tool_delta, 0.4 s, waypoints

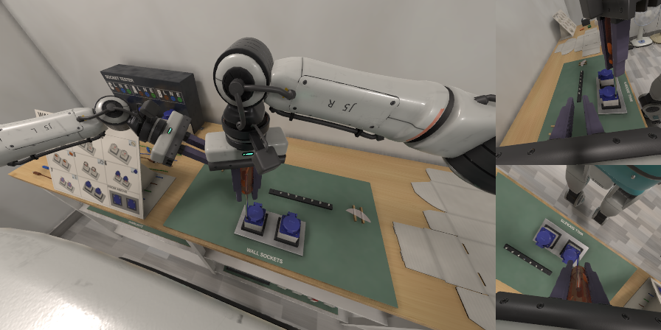R -3 329 211, 0 100 1, -99 0 -14, 25. L -67 330 322, 83 55 0, -12 19 -97, 20. Base. Camera 545, 0 74 68, 100 0 0

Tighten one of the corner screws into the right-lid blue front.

R501502507502499613475 L500500500500500500500 B500500500
